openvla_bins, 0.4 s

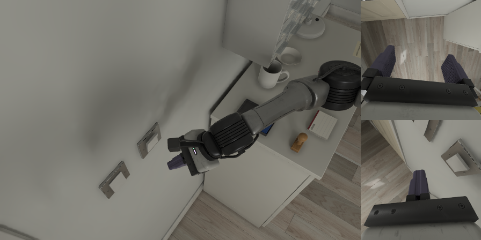R -11 109 709, -69 46 56, -36 -89 28, 0. L -19 268 419, -19 26 95, 77 -55 31, 94. Camera 1893, -3 -53 -85

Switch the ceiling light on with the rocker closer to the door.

82 165 138 112 119 177 1 128 128 128 128 128 128 255
